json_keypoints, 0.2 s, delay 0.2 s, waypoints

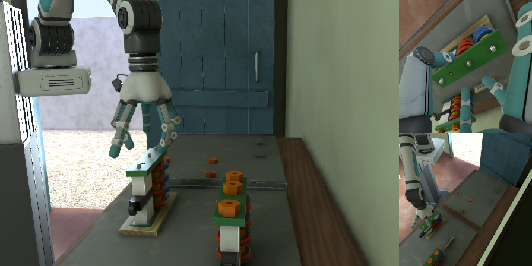R 293 -578 171, 0 0 -100, 92 -39 0, 63, tips 0 -40 146, 105 -34 136, 24 32 146, -23 32 146, -105 -34 135. Base. Camera 213 -1340 358, 24 95 -22, 97 -25 -3
{"arm": {"points": [292.9, -577.5, 291.2, 255.1, -561.5, 171.1, 331.6, -594.0, 171.4], "thumb": [0.0, -39.6, 146.1], "index": [104.6, -34.3, 135.8], "middle": [23.7, 31.6, 146.3], "ring": [-23.2, 32.1, 145.9], "little": [-105.2, -34.1, 135.5]}, "base": [0.0, 0.0, 0.000]}

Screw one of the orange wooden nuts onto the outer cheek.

{"arm": {"points": [293.0, -577.4, 290.9, 253.1, -560.7, 170.8, 333.5, -594.8, 171.1], "thumb": [0.0, -44.1, 148.1], "index": [110.8, -36.0, 131.0], "middle": [25.4, 35.1, 147.8], "ring": [-25.3, 35.3, 147.9], "little": [-110.8, -36.0, 131.3]}, "base": [-0.2, 0.8, 0.000]}
